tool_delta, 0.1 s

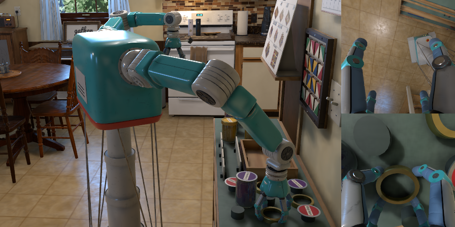R 294 664 994, 0 100 1, 33 1 -94, 67, tips 0 -41 123, 40 0 123, 0 39 123, -40 0 123. L 7 379 1892, 0 100 0, 81 0 -58, 126, tips 0 73 123, 73 0 123, 0 -73 123, -73 0 123. Base. Camera 687, -1 32 95, 100 2 0

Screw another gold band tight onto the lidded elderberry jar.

R502501496500500498485t500512498i482500496m500483496r518500496 L500500500 B500500500
